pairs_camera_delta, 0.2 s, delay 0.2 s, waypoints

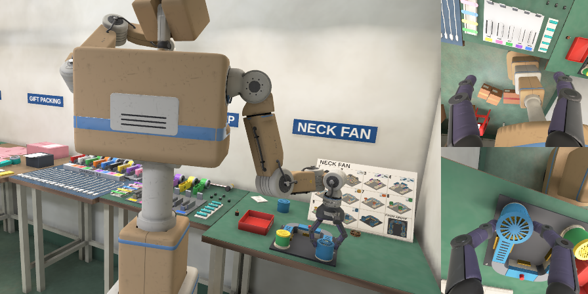R 367 340 1047, -7 98 18, -99 -9 12, 52, tips 0 -34 146, 0 34 146. L -241 -160 1314, -7 98 18, 99 10 -14, 126, tips 0 75 146, 0 -74 147. Base. Camera 558, 7 -98 -18

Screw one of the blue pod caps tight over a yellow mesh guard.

R: position x=+0 y=-1 z=+0 rotation rx=-0.6 ry=+7.8 rz=+1.5 grip=-2 thumb thumb_x=+0 thumb_y=-1 thumb_z=+0 index index_x=+0 index_y=+1 index_z=+0 | L: position x=+0 y=+0 z=+0 rotation rx=+0.1 ry=+0.0 rz=-0.1
